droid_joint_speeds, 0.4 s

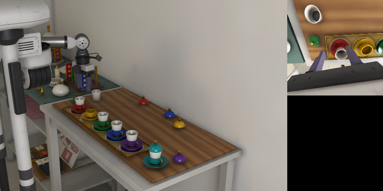R joints -97 96 89 121 84 88 146, 570 246 881, -1 0 -100, 17 -99 0, 61. Torso joints 598. Base. Camera -272 -1380 1555, 55 75 -37, 81 -59 1

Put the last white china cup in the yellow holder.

[0.41, -0.04, 0.08, -0.74, 0.04, 0.00, 0.33, 0.44, 0.000, 0.000, 0.000, 0.000]
